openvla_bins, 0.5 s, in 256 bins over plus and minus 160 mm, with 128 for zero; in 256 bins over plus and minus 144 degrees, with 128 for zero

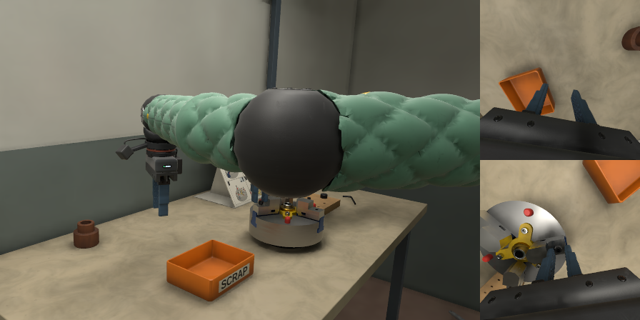R 54 102 1083, -5 98 21, -91 4 -42, 20. L -181 106 903, -5 98 21, -41 -21 89, 46. Base. Camera 451, 5 -98 -21

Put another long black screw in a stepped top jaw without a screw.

126 129 128 129 107 123 37 128 128 128 128 128 128 106 128 128 128
